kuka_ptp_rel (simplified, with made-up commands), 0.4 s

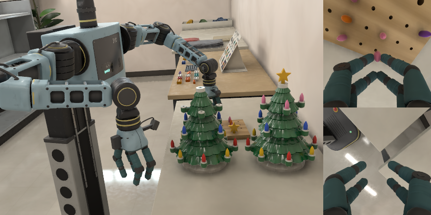R joints 80 94 -90 128 -96 81 -116, 344 -364 964, 0 0 -100, 87 -50 0, 38, tips 18 -27 131, 19 27 131, -19 27 131, -19 -27 131. L joints 73 83 -103 103 -100 61 -117, 383 427 839, 0 0 -100, -77 -64 0, 9, tips 19 13 130, 19 -12 131, -19 -6 128, -19 6 129. Torso joints 746. Base. Camera 690 -1040 1406, -33 88 -33, 94 32 -9

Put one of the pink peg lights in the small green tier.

R: PTP_REL {A1 0.01, A2 -0.09, A3 0.01, A4 -0.05, A5 0.00, A6 0.03, A7 0.04}
R: GRIP(37.8)
L: PTP_REL {A1 4.61, A2 -0.75, A3 5.45, A4 11.48, A5 0.17, A6 11.00, A7 10.41}
L: GRIP(0.0)
L: SET_thumb({thumb_x 0.0, thumb_y 3.1, thumb_z 1.0})
L: SET_index({index_x 0.0, index_y -4.5, index_z 1.5})
L: SET_middle({middle_x 0.0, middle_y -4.8, middle_z 2.6})
L: SET_ring({ring_x 0.0, ring_y 4.4, ring_z 1.2})
